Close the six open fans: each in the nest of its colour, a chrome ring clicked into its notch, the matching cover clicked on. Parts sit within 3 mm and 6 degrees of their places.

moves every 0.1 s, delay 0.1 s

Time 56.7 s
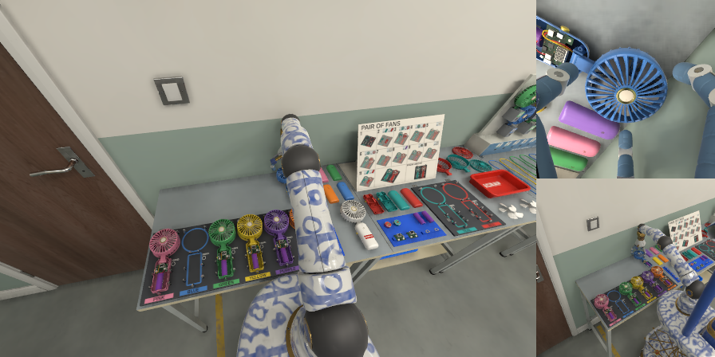C547 R519674421500600500477500597106t500439647i553531647m447531647e519588338

hold
hold
R500500496t500503500i498499500m502499500
Rt500505500i496498500m504498500
hold
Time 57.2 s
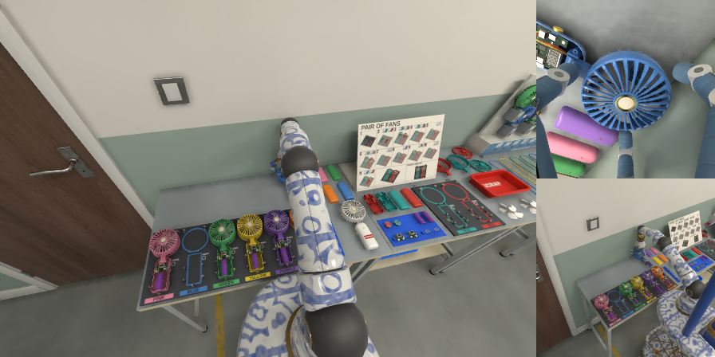C547 R519676421500600500477500597105t500440647i553530647m448530647e519589339

Rt500503500i496498500m504498500
Rt500502500i496498500m504497500
Ri496498500m504497500
Rt500502500i496498500m504497500
Rt500503500i496497500m500501500
Rt500501500i497498500m504498500
Rt500508500i488493499m513493499
Rt500515499i480489497m522487497
Rt500518498i477487496m523487496
hold
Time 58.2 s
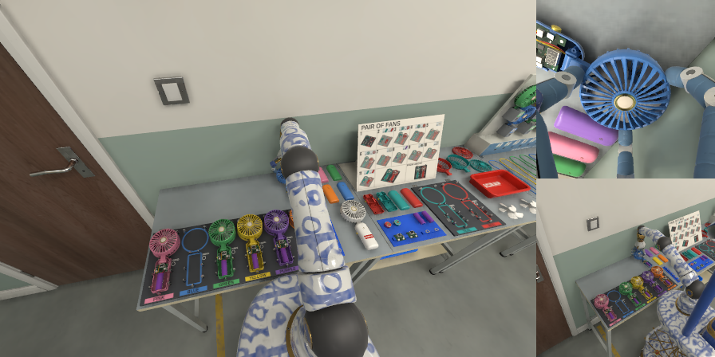C547 R519676421501600500477500597090t500446647i545526647m455526647e519589339

hold
R501493496m522487496
R500484496
R498471494
R493463489
R481467479
